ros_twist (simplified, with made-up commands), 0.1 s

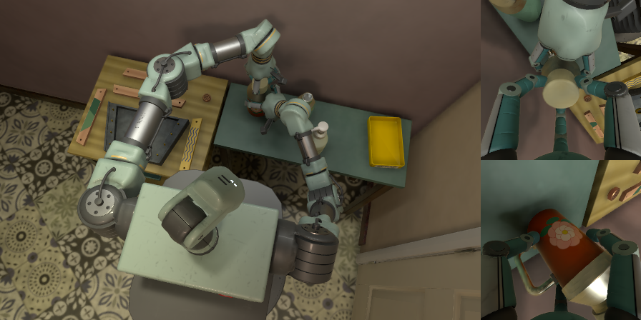R 575 -32 70, 47 51 -72, 48 54 69, 82, tips 0 -45 145, 45 26 146, -43 25 147. L 585 -20 180, 0 0 -100, -100 5 0, 46, tips 0 32 146, 27 -16 146, -25 -15 146. Base. Camera -32 -98 1238, 30 8 -95, 20 -98 -1

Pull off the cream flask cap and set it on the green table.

right_twist: {linear: {x: 0.001, y: -0.001, z: -0.004}, angular: {x: 0.00, y: 0.00, z: 0.00}}
right_gripper: {position: 0.067}
right_thumb: {thumb_x: 0.000, thumb_y: 0.000, thumb_z: 0.000}
right_index: {index_x: -0.033, index_y: -0.016, index_z: -0.019}
right_middle: {middle_x: 0.010, middle_y: -0.006, middle_z: -0.010}
left_twist: {linear: {x: 0.001, y: 0.001, z: 0.031}, angular: {x: 0.00, y: 0.00, z: 0.00}}
left_gripper: {position: 0.031}
left_thumb: {thumb_x: 0.000, thumb_y: 0.000, thumb_z: 0.000}
left_index: {index_x: 0.000, index_y: 0.000, index_z: 0.000}
left_middle: {middle_x: 0.000, middle_y: 0.000, middle_z: 0.000}
cmd_vel: {linear: {x: 0.000, y: 0.000}, angular: {z: 0.00}}
